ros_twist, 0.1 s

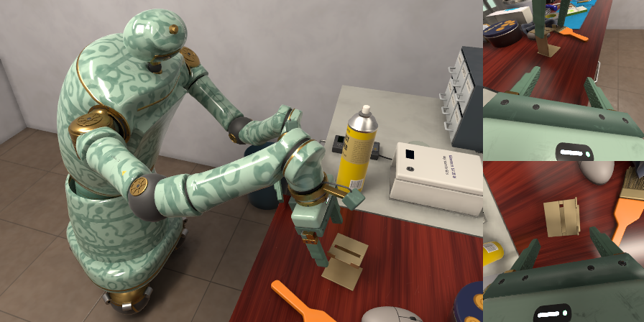R 798 -342 834, 37 10 -93, -11 -98 -15, 95. L 713 -195 806, 37 -85 -37, -90 -25 -35, 85. Camera 797 -871 1390, -26 76 -59, 95 32 0

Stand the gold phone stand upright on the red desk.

right_twist: {linear: {x: 0.092, y: -0.010, z: -0.060}, angular: {x: 0.02, y: 0.00, z: -0.28}}
right_gripper: {position: 0.095}
left_twist: {linear: {x: 0.000, y: 0.000, z: 0.000}, angular: {x: 0.00, y: 0.00, z: 0.00}}
left_gripper: {position: 0.085}
